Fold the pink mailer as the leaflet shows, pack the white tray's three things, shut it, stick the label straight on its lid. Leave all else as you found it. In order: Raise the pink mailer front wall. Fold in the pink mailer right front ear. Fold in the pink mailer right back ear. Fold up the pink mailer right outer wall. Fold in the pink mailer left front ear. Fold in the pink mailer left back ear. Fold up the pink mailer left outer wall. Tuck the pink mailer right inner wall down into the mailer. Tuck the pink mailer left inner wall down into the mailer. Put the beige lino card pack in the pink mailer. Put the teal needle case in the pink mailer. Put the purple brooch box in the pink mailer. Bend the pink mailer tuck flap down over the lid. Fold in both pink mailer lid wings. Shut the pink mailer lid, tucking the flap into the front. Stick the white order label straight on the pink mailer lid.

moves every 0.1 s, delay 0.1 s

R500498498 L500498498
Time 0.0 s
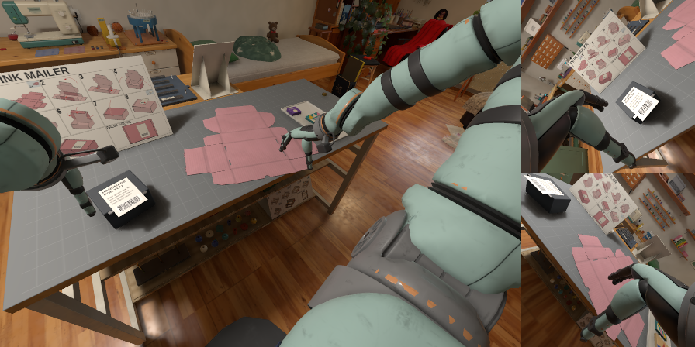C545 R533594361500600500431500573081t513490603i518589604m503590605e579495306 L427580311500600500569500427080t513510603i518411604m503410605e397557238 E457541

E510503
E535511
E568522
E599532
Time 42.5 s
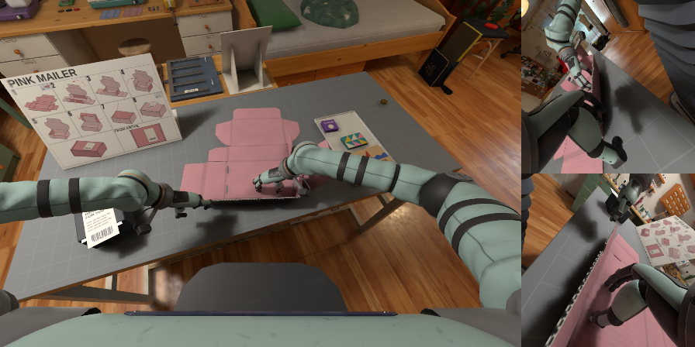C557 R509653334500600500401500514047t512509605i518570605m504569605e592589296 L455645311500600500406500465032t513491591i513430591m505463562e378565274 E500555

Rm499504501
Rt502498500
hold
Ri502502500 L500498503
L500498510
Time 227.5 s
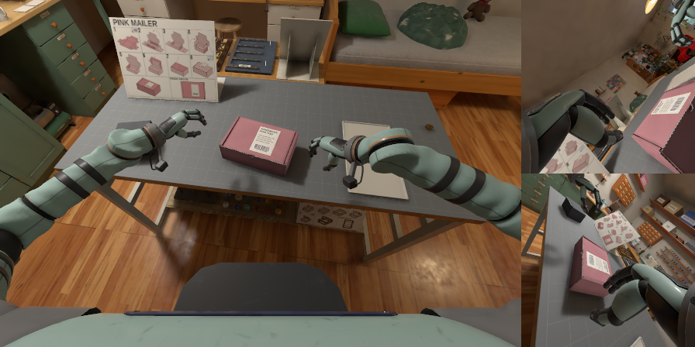C557 R544616336490598514443482580040t512513604i518565605m503565605e623580270 L457612364551571549450571450022t513478604i517444605m503443606e387590269 E500555

hold
hold
hold
L500498499
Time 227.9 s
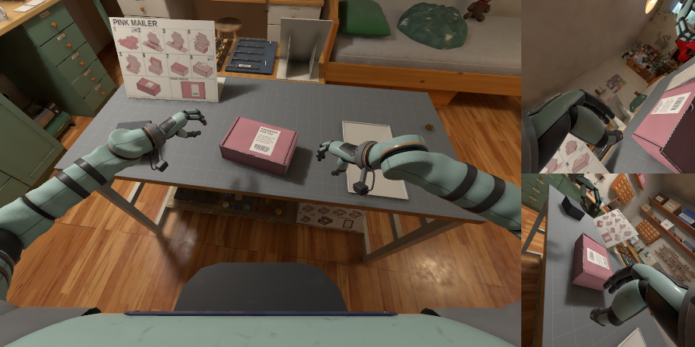C557 R548617333490598515444482581040t512513604i518565605m503565605e626579266 L458612364551571549450571450022t513478604i517444605m503443606e388590269 E500555

hold
hold
hold
hold
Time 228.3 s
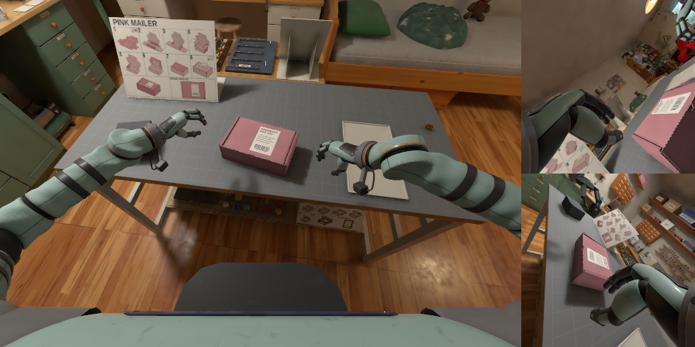C557 R548617333490598514444483581040t512513604i518565605m503565605e626579266 L458612364551571549450571450022t513478604i517444605m503443606e387590269 E500555

hold
hold
hold
hold
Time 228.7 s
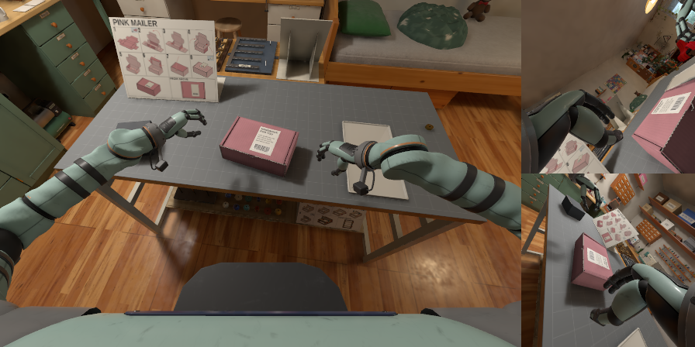C557 R548617333490598514444483581040t512513604i518565605m503565605e626579266 L458612364551571549450571450022t513478604i517444605m503443606e387590269 E500555

done
